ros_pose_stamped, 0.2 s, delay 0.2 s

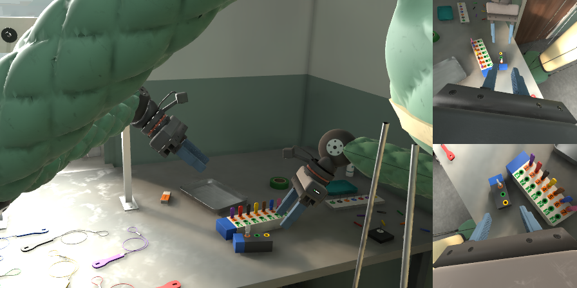R 569 79 842, 7 53 -84, 98 -20 -5, 62. L 609 276 975, -22 -73 -64, -94 34 -6, 30. Camera -292 443 1336, 92 -21 -32, -21 -98 3
right_pose: {position: {x: 0.5690, y: 0.0792, z: 0.8422}, orientation: {x: -0.748, y: -0.602, z: -0.203, w: 0.194}}
right_gripper: {position: 0.0617}
left_pose: {position: {x: 0.6093, y: 0.2761, z: 0.9753}, orientation: {x: 0.512, y: -0.748, z: 0.264, w: 0.329}}
left_gripper: {position: 0.0298}

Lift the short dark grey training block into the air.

right_pose: {position: {x: 0.5636, y: 0.0897, z: 0.8349}, orientation: {x: -0.707, y: -0.640, z: -0.219, w: 0.204}}
left_pose: {position: {x: 0.6083, y: 0.2651, z: 0.9705}, orientation: {x: 0.539, y: -0.705, z: 0.280, w: 0.367}}
